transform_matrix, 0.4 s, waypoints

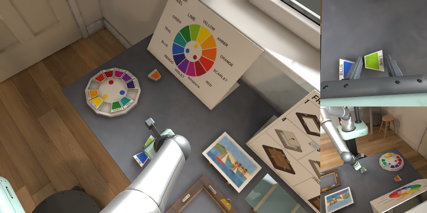R 576 -29 29, -3 44 -90, 100 7 0, 52. Camera 457 -178 771, 29 30 -91, 76 -65 3
matrix: -0.057 0.998 -0.033 0.576 0.897 0.066 0.436 -0.029 0.438 -0.005 -0.899 0.029; gripper: 0.052

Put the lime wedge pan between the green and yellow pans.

matrix: -0.057 0.998 -0.032 0.576 0.897 0.066 0.436 -0.029 0.437 -0.004 -0.899 0.026
